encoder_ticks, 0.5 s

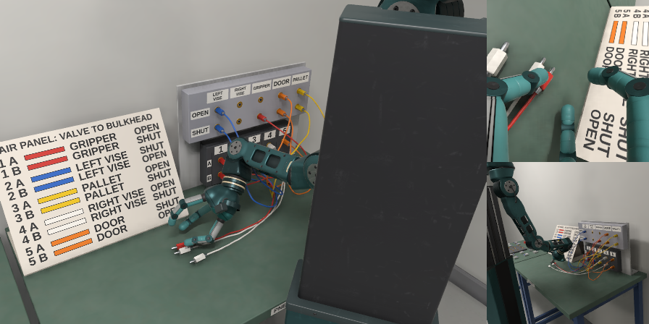R joints -61 13 69 42 -102 -20, 105 423 46, -48 67 -56, 54 73 41, 54, tips 0 -35 153, 31 18 153, -31 18 152. Torso joints 827. Base. Camera -675 63 739, 83 23 -50, 29 -96 5
1351,2194,2834,2524,887,1821,54,0,-35,153,31,18,153,-31,18,152,827,0,0,2048

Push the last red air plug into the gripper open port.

1354,2246,2706,2515,943,1768,54,0,-35,153,31,17,153,-31,17,152,827,0,0,2048
